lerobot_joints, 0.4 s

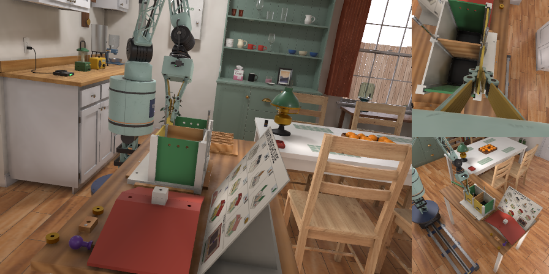R joints 61 39 109 -51 16 78, 386 -784 187, -1 -43 -90, -100 2 0, 5. Torso joints 163. Base. Camera 594 -2062 496, -4 96 -28, 99 8 11
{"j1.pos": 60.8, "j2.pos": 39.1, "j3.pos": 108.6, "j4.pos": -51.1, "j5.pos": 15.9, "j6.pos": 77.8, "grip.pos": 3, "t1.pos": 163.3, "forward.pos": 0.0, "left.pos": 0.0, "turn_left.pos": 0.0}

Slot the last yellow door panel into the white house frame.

{"j1.pos": 60.9, "j2.pos": 40.3, "j3.pos": 108.9, "j4.pos": -54.9, "j5.pos": 15.0, "j6.pos": 81.7, "grip.pos": 0, "t1.pos": 163.3, "forward.pos": 0.0, "left.pos": 0.1, "turn_left.pos": 0.0}
